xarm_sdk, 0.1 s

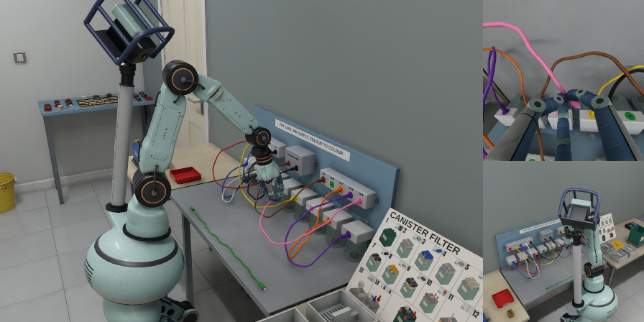R 398 -104 170, 22 -15 -96, 62 79 2, 0, tips 0 0 146, 11 9 147, -8 4 149. Base. Camera -397 -1257 871, 46 81 -37, 87 -49 0
arm.set_servo_cartesian([398.3, -103.9, 169.5, 178.7, 15.2, 141.6])
arm.set_gripper_position(0)
arm.move_thumb(0.0, 0.3, 145.7)
arm.move_index(10.7, 8.7, 146.5)
arm.move_middle(-8.0, 4.0, 148.8)
base.move(0.0, 0.0, 0.0)

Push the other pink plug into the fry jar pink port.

arm.set_servo_cartesian([418.0, -111.6, 166.7, 178.9, 17.4, 132.7])
arm.set_gripper_position(149)
arm.move_thumb(0.0, 19.5, 132.5)
arm.move_index(-13.6, -7.8, 128.0)
arm.move_middle(22.3, -12.9, 123.5)
